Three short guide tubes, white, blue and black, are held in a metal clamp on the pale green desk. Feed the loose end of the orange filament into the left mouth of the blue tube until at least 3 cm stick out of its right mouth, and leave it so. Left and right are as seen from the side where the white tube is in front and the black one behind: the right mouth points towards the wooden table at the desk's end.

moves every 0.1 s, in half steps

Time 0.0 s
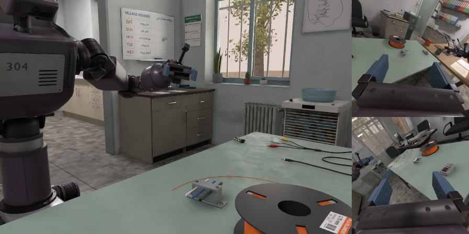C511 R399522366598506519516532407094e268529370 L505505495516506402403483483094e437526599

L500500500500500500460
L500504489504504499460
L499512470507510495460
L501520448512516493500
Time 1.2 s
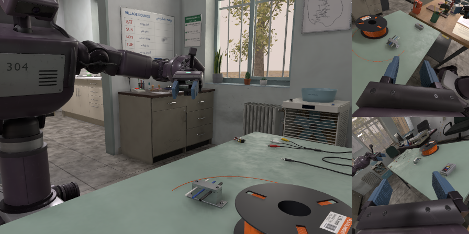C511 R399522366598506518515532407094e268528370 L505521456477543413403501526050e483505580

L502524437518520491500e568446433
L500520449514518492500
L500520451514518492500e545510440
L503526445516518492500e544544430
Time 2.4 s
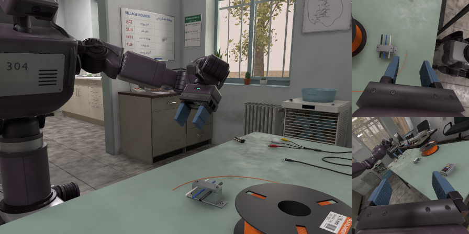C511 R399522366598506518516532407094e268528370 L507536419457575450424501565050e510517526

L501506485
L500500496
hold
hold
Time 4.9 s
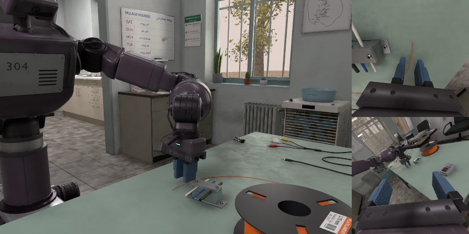C511 R399522366598506518516532407094e268528370 L505572414497600498434500575024e510520501

L501520502
L500518500
L500514500
L500512500
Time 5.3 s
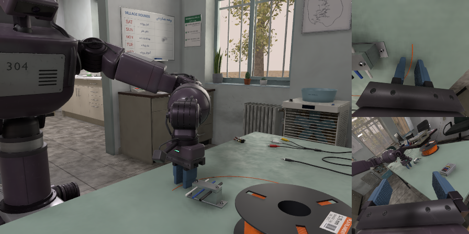C511 R399522366598506518516532407094e268529370 L505576414500600500434500575024e509522500

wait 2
L500504500
hold
L500504500502500499476
hold
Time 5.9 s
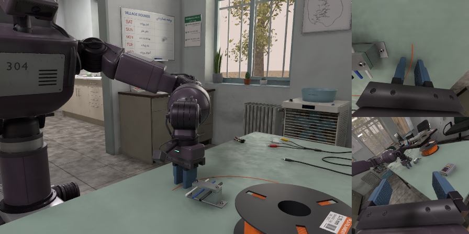C511 R399522366598506518516532407094e268529370 L505576414500600499434501575024e509522500

hold
hold
hold
hold
L501502502
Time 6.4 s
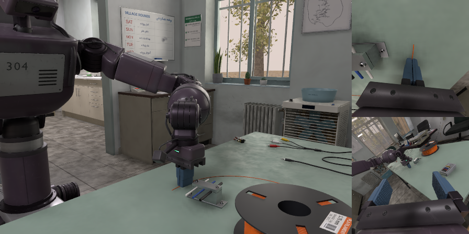C511 R399522366598506518516532407094e268529370 L505576414501600499434501575000e509522500

L507494508
L520484514
L544472513
L560470511
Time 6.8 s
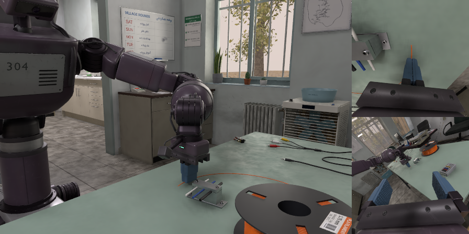C511 R399521366598506518516532407094e268529370 L510573416501600500434501575000e510519502

L571476505501500502500
L572484498
L571486485
L566490477
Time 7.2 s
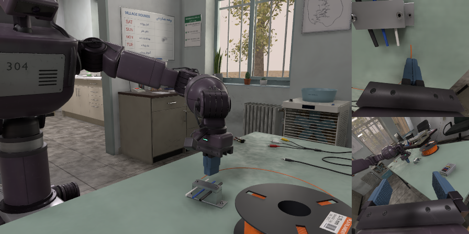C511 R399522366598506518516532407094e268529370 L525569416500600500434500575000e511515501

L547496473500498500500
L525500475
L509500486
L502498495
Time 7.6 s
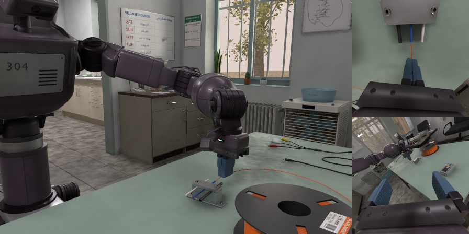C511 R399522366598506518516532407094e268528370 L532568411500600500433500574000e511515495

hold
hold
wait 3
L499502498
L497502497
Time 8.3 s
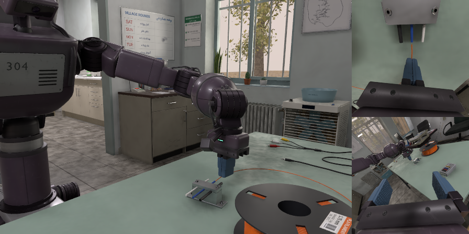C511 R399522366598506518516532407094e268529370 L532568411500600500433500574000e511515495

L496500495
L496500495
L495500493
L495500491
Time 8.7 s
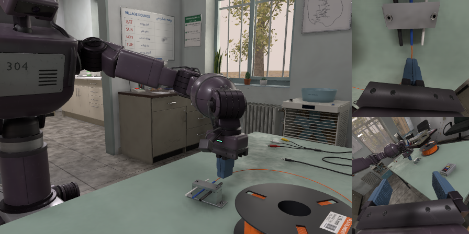C511 R399522366598506518516532407094e268529370 L531568410500600500433500574000e511515494

L494500490500502500500
L495500493
L497500497
hold
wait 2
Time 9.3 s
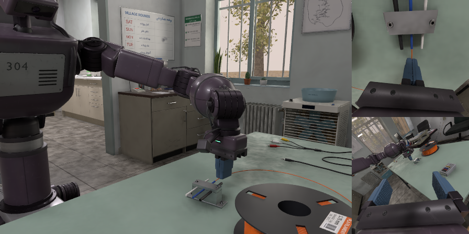C511 R399522366598506518516532407094e268529370 L530568408500600500434500575000e511515493

hold
L497500497500498500500
L493500492500496500500
L491500488500496500500
L491500487500494500500
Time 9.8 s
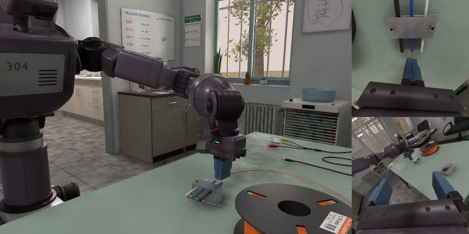C511 R399522366598506518516532407094e268529370 L529568407500600500432500574000e510515491

L489500489
L493500492500496500516
L496500495
hold
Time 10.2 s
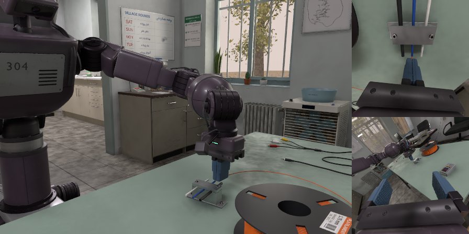C511 R399522366598506518516532407094e268529370 L527568405500600500430500571000e510516490

hold
hold
hold
hold
hold
